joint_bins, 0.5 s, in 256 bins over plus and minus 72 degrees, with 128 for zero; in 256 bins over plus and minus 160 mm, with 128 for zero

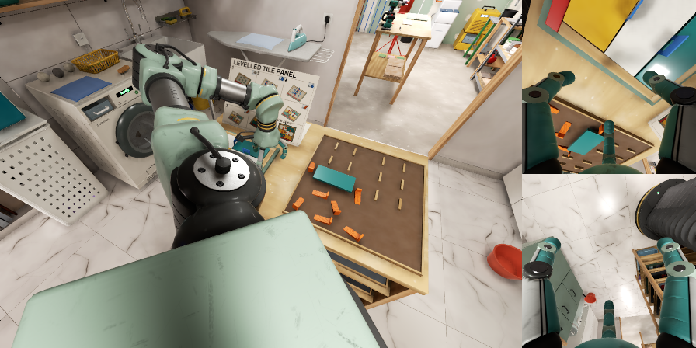R joints -9 101 12 115 -113 107 82, 345 -476 267, 0 0 -100, 0 100 0, 142, tips 0 -82 147, 71 41 147, -71 41 147. L joints 76 104 -100 111 -119 77 98, 242 577 93, 2 3 -100, -35 94 2, 109, tips 0 62 147, 54 -31 146, -55 -31 146. Torso joints 491. Base. Head 71 50. Camera 48 73 643, 21 61 -76, 95 -33 0

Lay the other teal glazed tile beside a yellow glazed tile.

129 128 128 128 128 128 128 255 128 128 128 128 128 128 128 128 128 131 93 135 115 123 143 81 195 128 128 128 128 128 128 128 128 128 129 128 128 128 128 128
